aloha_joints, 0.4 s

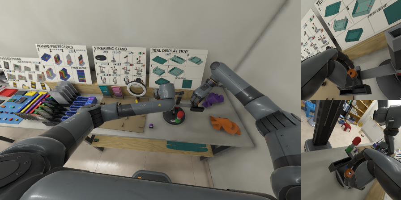R joints 52 48 -41 66 103 -99 -99, 581 -264 178, 0 0 -100, -54 84 0, 27, tips 16 25 124, 25 68 125, 6 68 124, -13 41 67. L joints 51 23 -67 96 18 -95 95, 576 -15 177, 0 0 -100, -93 -36 0, 26, tips 17 -25 124, 25 -68 125, 6 -68 125, -13 -40 66. Torso joints 757. Head 6 50. Camera 127 8 707, 64 7 -77, 10 -99 0
[0.887, 0.408, -1.163, 1.680, 0.322, -1.665, 1.651, 0.27, 0.017, -0.025, 0.124, 0.025, -0.068, 0.125, 0.006, -0.068, 0.125, -0.013, -0.040, 0.066, 0.901, 0.836, -0.723, 1.158, 1.791, -1.727, -1.729, 0.28, 0.016, 0.025, 0.124, 0.025, 0.068, 0.125, 0.006, 0.068, 0.124, -0.013, 0.041, 0.067, 0.757, 0.102, 0.873]

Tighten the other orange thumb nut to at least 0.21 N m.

[0.893, 0.659, -1.189, 1.835, 0.506, -1.167, 1.065, 0.08, 0.017, -0.034, 0.122, 0.025, -0.063, 0.125, 0.006, -0.062, 0.124, -0.013, -0.041, 0.066, 0.654, 1.028, -0.603, 1.525, 1.747, -1.287, -1.086, 0.13, 0.018, 0.037, 0.121, 0.025, 0.062, 0.123, 0.006, 0.062, 0.123, -0.013, 0.041, 0.065, 0.756, 0.102, 0.873]
